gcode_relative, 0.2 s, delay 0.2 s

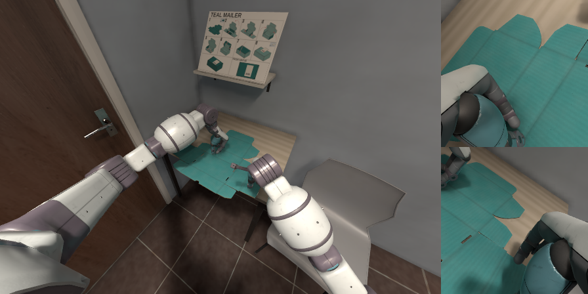R 631 1 830, 0 7 -100, 99 -13 -1, 35, tips 21 20 154, 22 96 155, 9 54 93. L 774 235 807, -29 23 -93, -71 60 37, 0, tips 22 -44 153, 24 -72 154, 8 -55 93. Base. Head 18 44. Camera 202 24 1423, 69 22 -69, 30 -95 0

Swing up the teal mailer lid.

T1 G91 G1 X0.2 Y0.1 Z-5.2
T2 G91 G1 X0.0 Y0.0 Z0.0 A0.0 B0.0 C0.0 S12.9
